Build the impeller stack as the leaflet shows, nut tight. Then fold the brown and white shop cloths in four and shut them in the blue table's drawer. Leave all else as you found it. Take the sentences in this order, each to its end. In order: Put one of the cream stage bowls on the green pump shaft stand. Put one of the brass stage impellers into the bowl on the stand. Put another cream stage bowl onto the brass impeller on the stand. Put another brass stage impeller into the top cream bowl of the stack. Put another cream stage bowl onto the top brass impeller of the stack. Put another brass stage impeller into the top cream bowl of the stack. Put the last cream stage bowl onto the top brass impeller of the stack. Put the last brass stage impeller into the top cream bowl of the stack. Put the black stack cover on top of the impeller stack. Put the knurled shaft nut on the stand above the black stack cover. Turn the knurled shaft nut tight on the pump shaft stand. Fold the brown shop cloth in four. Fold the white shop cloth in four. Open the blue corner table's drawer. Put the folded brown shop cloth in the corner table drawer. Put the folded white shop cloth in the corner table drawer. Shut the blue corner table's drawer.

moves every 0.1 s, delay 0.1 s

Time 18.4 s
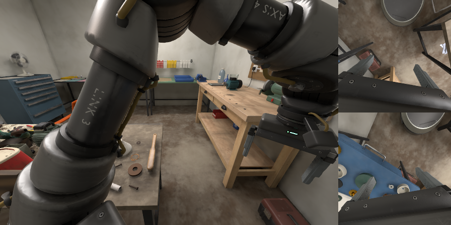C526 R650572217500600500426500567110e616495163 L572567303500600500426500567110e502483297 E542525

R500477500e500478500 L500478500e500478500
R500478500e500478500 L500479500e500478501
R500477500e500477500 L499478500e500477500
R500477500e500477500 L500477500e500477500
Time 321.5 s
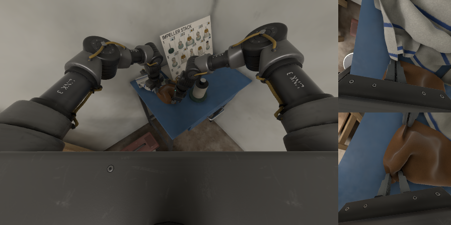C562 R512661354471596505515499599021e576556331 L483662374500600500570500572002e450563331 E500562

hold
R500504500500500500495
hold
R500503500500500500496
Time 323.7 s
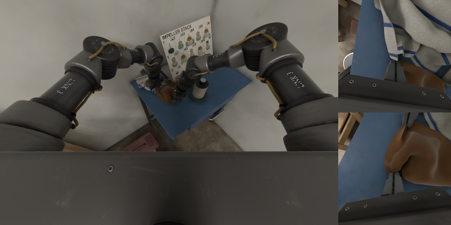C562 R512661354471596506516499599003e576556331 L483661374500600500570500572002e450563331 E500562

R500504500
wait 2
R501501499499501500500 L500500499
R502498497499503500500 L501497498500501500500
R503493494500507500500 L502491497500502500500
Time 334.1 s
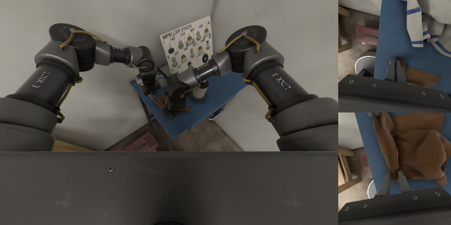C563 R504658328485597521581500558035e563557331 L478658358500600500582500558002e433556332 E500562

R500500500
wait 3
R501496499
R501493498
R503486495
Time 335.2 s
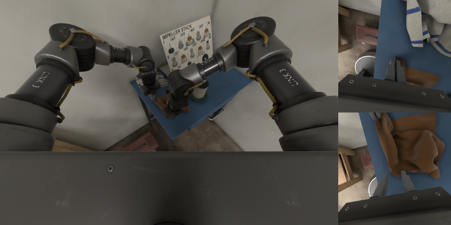C563 R507651325485597520581500558036e565551331 L478658358500600500582500558002e434556332 E500562

R515474484496500496500
R512482487496500497500
R508488491497500498500
hold
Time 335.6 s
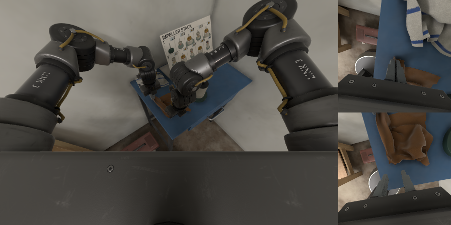C562 R512640319489598515581500558036e567542331 L478658358500600500582500558002e433556332 E500562

R501498498
hold
hold
R500500500
L500498500
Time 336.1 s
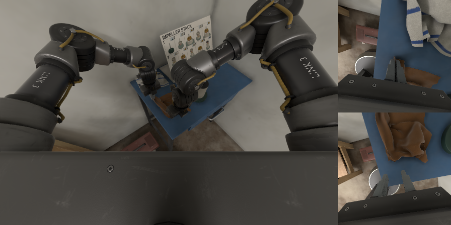C562 R513639317490599514581500558036e568540331 L478658358500600500582500558002e434556332 E500562

R500500501501500501500 L501495500
R499499501503500502500 L501488500e500488500
R498499502505500503500 L501481499500500499500
R497498503506500504500 L501474499501500499500
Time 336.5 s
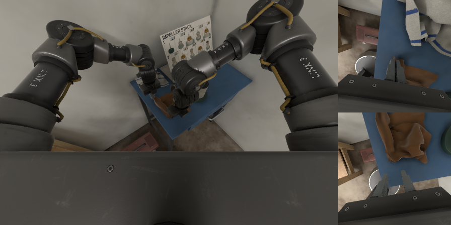C563 R513639318488598516581500558036e568540331 L478655358500600500582500558002e433554332 E500562

R497498504507500505500e502499500 L501469499501500498500
R497498504508500506500 L502465500501500498500
R497498504509500506500 L503464499501500498500
R497498504509500506500 L502464499501500499500
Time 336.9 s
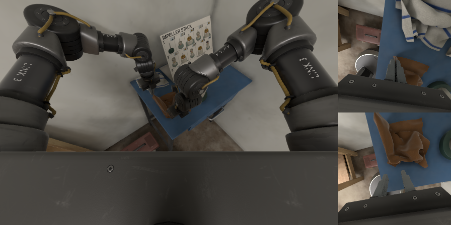C563 R512638320480594528581500558036e568541331 L479641358503600502581496558002e429543331 E500562

R497497505508500506500 L502464499501500498500
R496498505508500506500 L502464499501500498500
R496499505508500506500 L503465499501500498500
R496500505509500506500 L503464499501501498500e496475495
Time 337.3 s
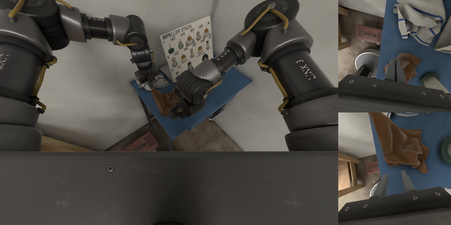C562 R510637322474589537581500558036e569543331 L480628358506600504581493558002e426536330 E500562

R496500505508500506500 L503464500501500498500e495474494
R496500505508500506500 L503464500501500498500
R496500505508500506500 L503464500501500498500
R496500505508500506500 L503464500502500498500
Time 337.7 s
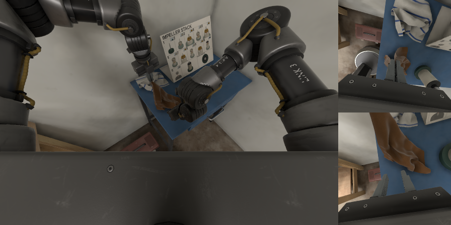C562 R509637324467582546581500558036e568547331 L481614358508599505581490557002e423527328 E500562

R496500505508500506500 L503464500502500498500
R496500505509500506500 L503464500501500498500
R496501505509500506500 L503464500501500498500
R496501505508500506500 L503467500501500498500
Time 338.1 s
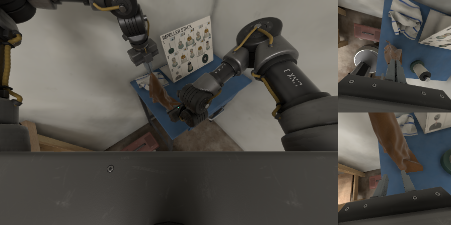C562 R507637326461573555581500558036e569553331 L482599358511599508581486557002e421518325 E500562

R497500504506500505500 L503471500501500498500
R499500503505500504500e533526495 L503477500
R499499502504500503500e532525495 L502484500501500499500
R500499502 L501491500
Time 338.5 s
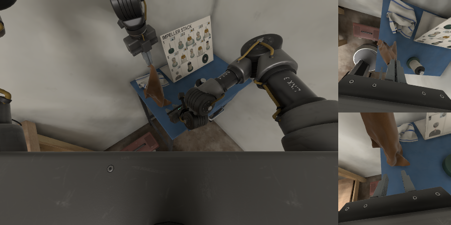C562 R506638327457566561582500558036e578562330 L483588358513599509581484557002e421512322 E500562

hold
hold
hold
hold
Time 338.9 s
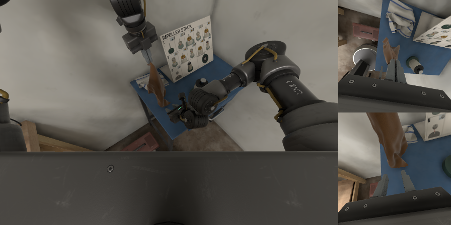C563 R506638328456565562582500558036e583566329 L483587358514599510580483557002e420511321 E500562

hold
hold
hold
hold
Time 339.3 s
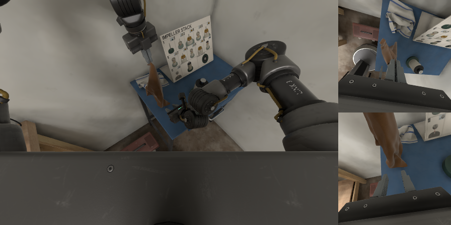C562 R506638328456565562581500558036e583566329 L483587358514599510580483557002e420511321 E500562

hold
hold
hold
hold
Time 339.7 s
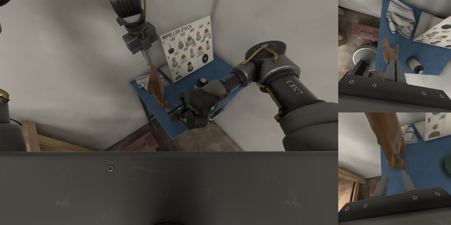C563 R506638328456565562581500558036e583566329 L483587358514599510581483557002e420511321 E500562

hold
hold
hold
hold
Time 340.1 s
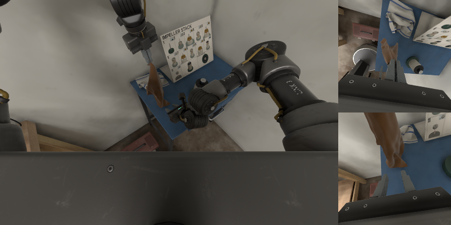C563 R506638328456565562581500558036e583566329 L483587358514599510580483557002e420511321 E500562

hold
hold
hold
hold
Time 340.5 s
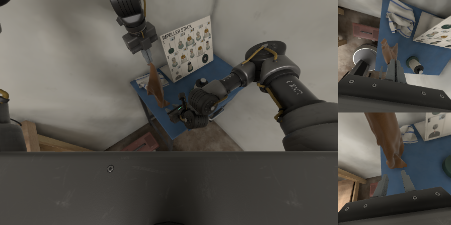C563 R506638328456565562581500558036e583566329 L483587358514599510580483557002e420511321 E500562

hold
hold
hold
hold
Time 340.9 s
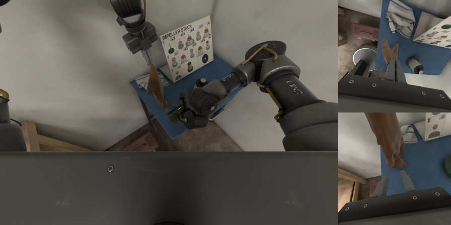C563 R506638328456565562581500558036e583566329 L483587358514599510580483557002e420511321 E500562

hold
hold
hold
hold
hold
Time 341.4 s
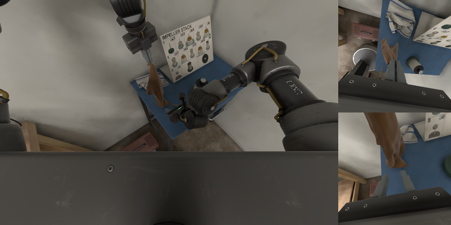C563 R506638328456565562581500558036e583566329 L483587358514599510580483557002e420511321 E500562

hold
hold
hold
R500499500e508505499 L500498500500502500500
R501498501501499500500e515506496 L501497499501504500500
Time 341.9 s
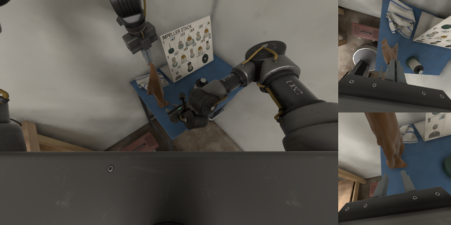C563 R506638328456565562581500558036e583566329 L483587358514599510580483557002e420511321 E500562

R502496502500498500500e522506495 L501495499501508501500
R503494502500497500500e524505494 L501493499502512501500e502491495
R503491503500497501500e526504493 L501490499502515501500
R504490504500497501500e525502493 L501489498503517502500
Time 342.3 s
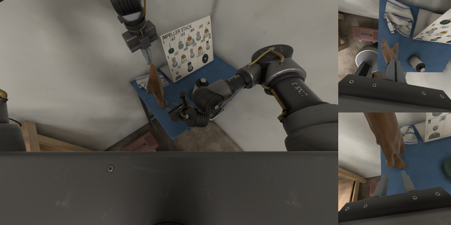C563 R507636329455565561580500560036e590568327 L483585358514599510586483548002e421509321 E500562

R504490504500496500500e523499494 L501488498503518502500
R503489505500496500500 L501489499502519502500
R504490505500496500500 L501490499502519502500
R504491505500496500500 L500491499503518502500
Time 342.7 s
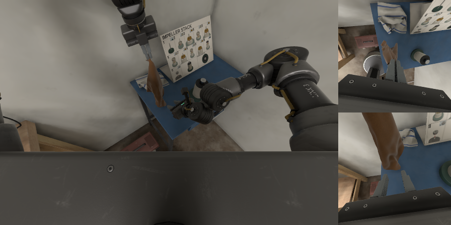C562 R508632330452565559577500564036e599567325 L484581357514599510596484525002e421504319 E500562

R504491505500496500500 L501493498503518501500
R504491506500496500500 L501495498503518501500
R504491506500496500500 L501496498502519502500
R504491507500496501500 L501498498502519502500
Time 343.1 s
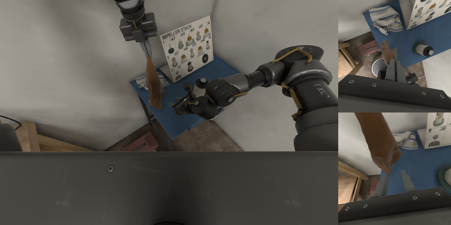C562 R510629333449565556574500568036e605565323 L484578356514598510599486500002e422502317 E500562

R504490507500495501500 L502499498503519502500
R504491507500496500500 L501499498503518502500
R504491507500496500500 L501498498503518502500
R503492507500496500500 L501498498502519502500
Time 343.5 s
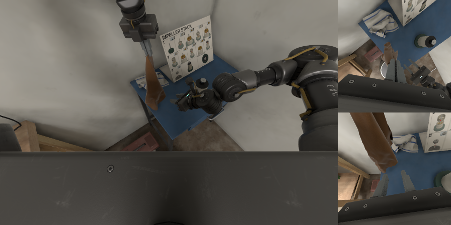C563 R512625336445565553569500572036e612562320 L485577356514599510595490470002e422500316 E500562

R504492507500496500500 L501499498502519502500
R504491507500496500500 L501499498503518502500
R504492506500496500500 L501499498503518501500
R504492507500496500500 L501498498503518501500e501493496
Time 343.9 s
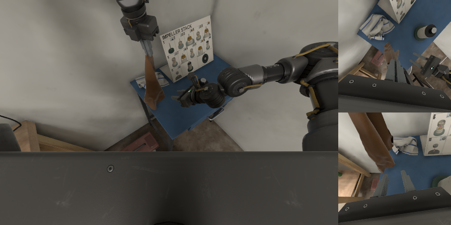C563 R513622338442565550565500576036e615560319 L485577355514599510586493449002e423498315 E500562

R503493507500496500500 L501499499502519502500
R503493508500496500500 L501499499503519502500
R503495507500496500500 L501500499503519502500
R502495508500496500500 L500499499503518502500
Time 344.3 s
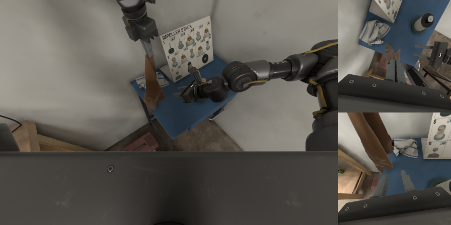C562 R515619341439565546561500579036e619557317 L486577355514599510570497429002e424496314 E500562

R501495508500496500500 L500500499502518502500
R502494508500496500500 L500500499502518502500
R502494507500496500500 L501500499502519501500
R502494508500496500500 L501499499503519501500
